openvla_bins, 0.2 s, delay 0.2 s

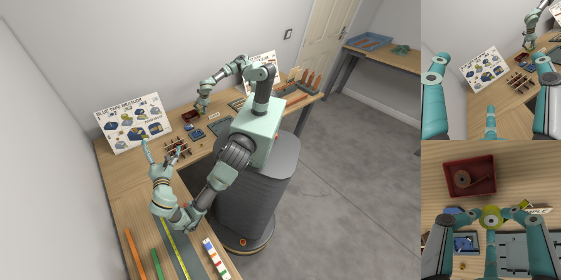R -68 -222 1418, -16 54 83, 98 15 10, 39, tips 0 -27 146, 24 14 146, -25 14 146. L -214 54 792, -25 -65 72, 97 -23 13, 142, tips 0 82 147, 71 -41 147, -71 -41 147. Base. Camera 979, -3 -69 -73

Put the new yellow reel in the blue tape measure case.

121 156 107 115 160 150 45 128 128 128 128 128 128 128 128 128 128 128 128 128 128 128 255 128 128 128 128 128 128 128 128 128 128 128 128
